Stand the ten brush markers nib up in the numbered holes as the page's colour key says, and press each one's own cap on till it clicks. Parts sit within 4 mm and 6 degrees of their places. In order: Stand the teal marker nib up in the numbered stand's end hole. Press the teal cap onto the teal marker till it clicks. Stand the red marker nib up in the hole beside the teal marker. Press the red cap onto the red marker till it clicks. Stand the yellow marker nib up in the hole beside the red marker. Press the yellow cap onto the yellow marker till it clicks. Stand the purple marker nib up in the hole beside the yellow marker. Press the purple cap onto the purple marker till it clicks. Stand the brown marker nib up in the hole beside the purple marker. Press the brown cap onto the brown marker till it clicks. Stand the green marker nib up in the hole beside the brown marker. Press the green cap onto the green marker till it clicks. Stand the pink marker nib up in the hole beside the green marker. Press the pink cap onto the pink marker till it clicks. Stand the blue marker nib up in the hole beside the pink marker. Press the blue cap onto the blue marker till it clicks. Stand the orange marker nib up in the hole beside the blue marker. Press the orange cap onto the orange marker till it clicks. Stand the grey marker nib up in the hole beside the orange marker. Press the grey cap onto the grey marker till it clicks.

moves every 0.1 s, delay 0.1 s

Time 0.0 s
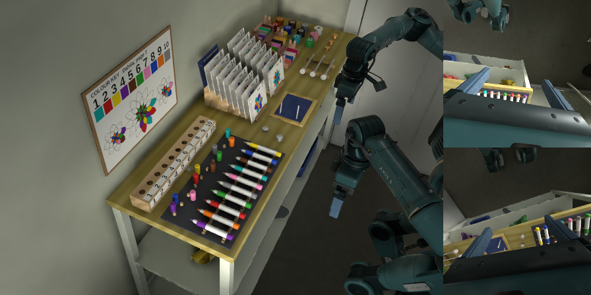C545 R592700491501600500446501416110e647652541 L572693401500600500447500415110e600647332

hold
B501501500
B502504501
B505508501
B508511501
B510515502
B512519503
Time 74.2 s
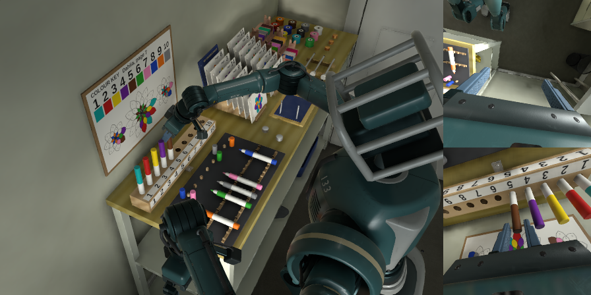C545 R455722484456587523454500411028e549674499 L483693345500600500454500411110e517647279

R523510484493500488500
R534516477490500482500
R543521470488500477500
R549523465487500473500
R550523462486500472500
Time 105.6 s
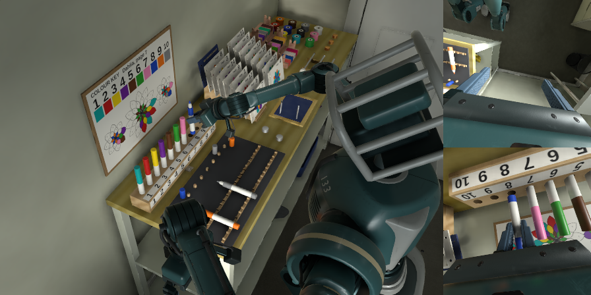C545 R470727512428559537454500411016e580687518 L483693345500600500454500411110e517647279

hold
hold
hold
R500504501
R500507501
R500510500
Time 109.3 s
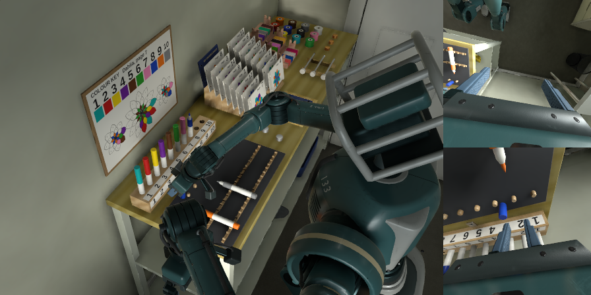C545 R462743447455586523454500411028e540692487 L483693345500600500454500411110e517647279

R512501511
R507501507
hold
hold
hold
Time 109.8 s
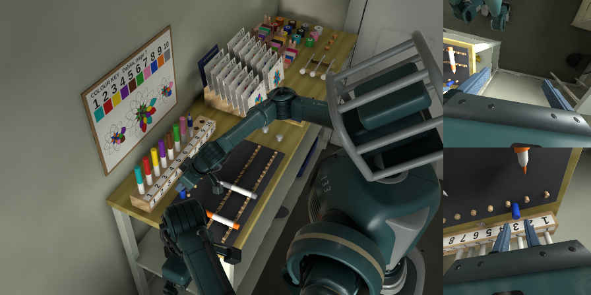C545 R467743452455586523454499411028e544692492 L483693345500600500454500411110e517647279

hold
R500506499
R500512499
R500517499
R500518500500500500495
R500513500
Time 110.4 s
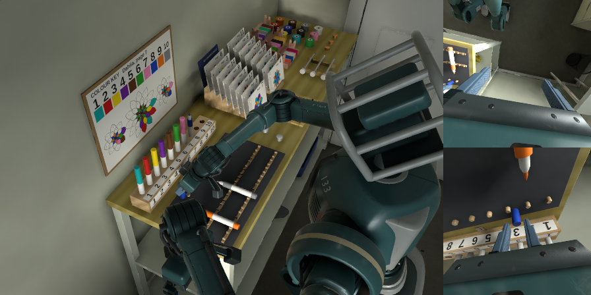C545 R467749451456587523453500412027e544694491 L483693345500600500454500411110e517647279

R500507500500500500477
R500503500
hold
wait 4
R500498500
R501492501
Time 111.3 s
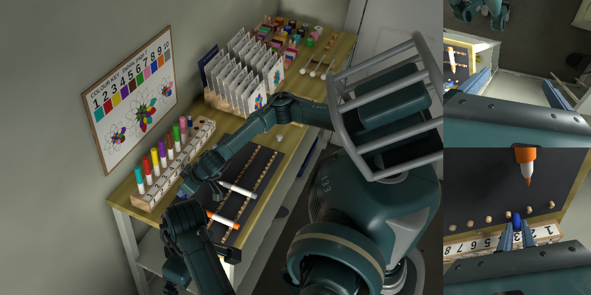C545 R467751451455586523453500411017e544696491 L483693345500600500454500411110e517647279

R503479507
R508469514
R513461525
R518457534
R520454542
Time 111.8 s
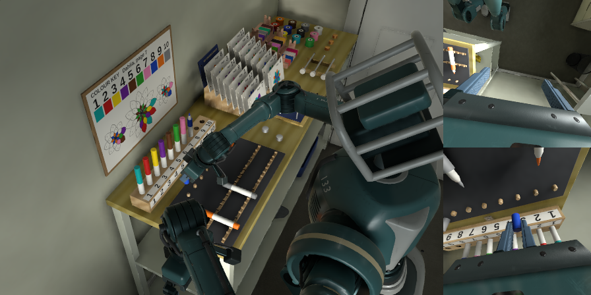C545 R471737459455586523453499411017e548690497 L483693345500600500454500411110e517647279

R520456545
R514459550
R507465555
R495475560
R487484564
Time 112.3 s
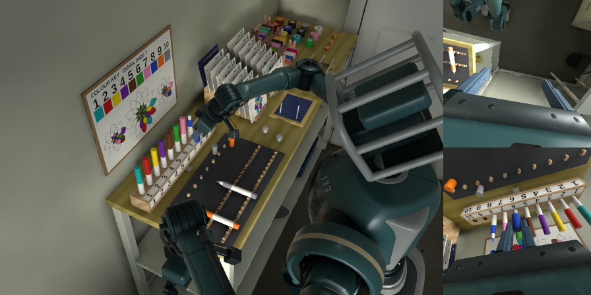C545 R478716485456587523454499411017e564679511 L483693345500600500454500411110e517647279

R483493562
R484498553
R488500538
R492500524
R496500511
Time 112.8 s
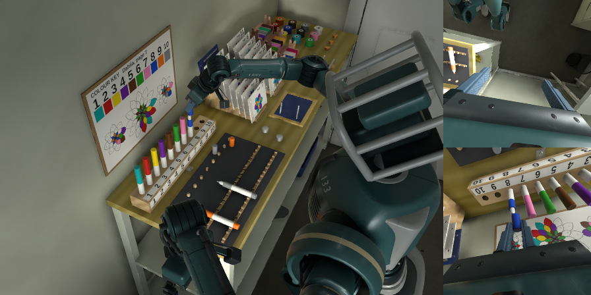C545 R470713511456587522454499411017e568677513 L483693345500600500454500411110e517647279

hold
hold
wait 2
R499504499
R499508499
R499513499
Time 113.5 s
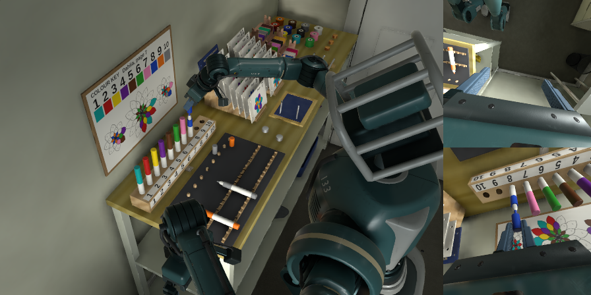C545 R470714513456587523453499411017e567677513 L483693345500600500454500411110e517647279

R500515500
R500515500
R500512500
R500510500
R500509500
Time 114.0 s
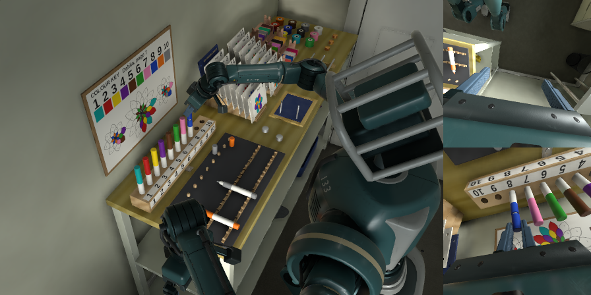C545 R469721512456587523453499412017e567680513 L483693345500600500454500411110e517647279

R500512500
R500515501
hold
R501515501
hold
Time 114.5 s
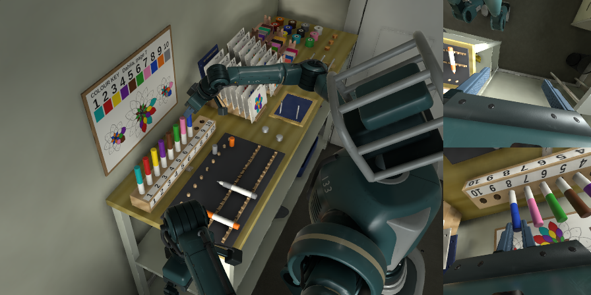C545 R469721512453585523454499411017e568681513 L484693345500600500454500411110e517647279

hold
R501509501
R501504501499500497510
R500503500500500498509
R500501500500500499500
hold
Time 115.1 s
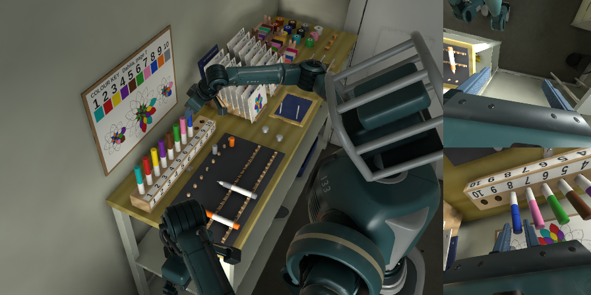C545 R469722512456586523453500411026e568681513 L483694345500600500454500411110e517648279

R500498500
R499496501
R499491501
R499488500
R499488500
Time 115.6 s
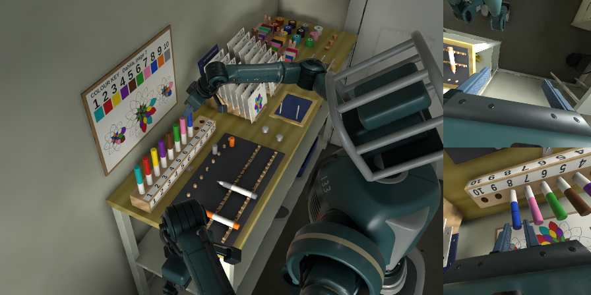C545 R469719513456587523453500411026e567680513 L483693345500600500454500411110e517647279

R498489501
R498491501
R499495500
hold
hold
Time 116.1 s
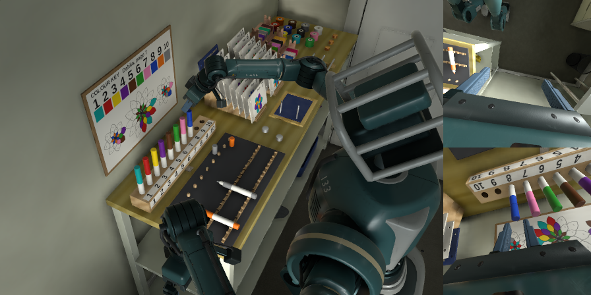C545 R469715513456587523453500411026e566678512 L483693345500600500454500411110e517647279

R500500500500500500474
hold
hold
hold
hold
hold
